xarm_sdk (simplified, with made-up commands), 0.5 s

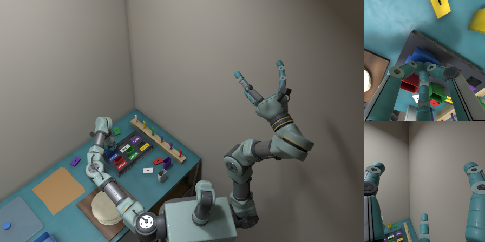R 227 -148 982, 96 21 18, 27 -86 -44, 142, tips 0 -82 147, 71 41 147, -71 41 147. L 614 406 121, 1 1 -100, 99 17 1, 0, tips 0 5 146, 6 -5 146, -6 -4 146. Base. Camera -376 213 1533, 63 -15 -76, -15 -99 7
right.set_servo_cartesian([226.7, -147.6, 981.6, -67.5, -61.6, -97.5])
right.set_gripper_position(850)
right.move_thumb(0.0, -81.8, 146.7)
right.move_index(70.8, 40.8, 146.7)
right.move_middle(-70.8, 40.8, 146.7)
left.set_servo_cartesian([613.7, 406.2, 120.8, 179.3, -0.2, 99.9])
left.set_gripper_position(0)
left.move_thumb(0.0, 5.0, 146.2)
left.move_index(6.4, -4.7, 146.3)
left.move_middle(-6.0, -4.4, 146.1)
base.move(0.0, 0.0, 0.0)

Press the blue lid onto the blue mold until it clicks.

right.set_servo_cartesian([231.8, -144.5, 981.3, -67.7, -61.6, -97.3])
right.move_index(70.7, 40.8, 146.8)
right.move_middle(-70.7, 40.8, 146.8)
left.set_servo_cartesian([608.1, 365.9, 133.7, 180.7, 0.4, 105.1])
left.set_gripper_position(162)
left.move_thumb(0.0, 23.9, 147.0)
left.move_index(23.5, -13.5, 146.8)
left.move_middle(-20.6, -11.9, 146.9)
base.move(-0.1, 0.0, 0.0)
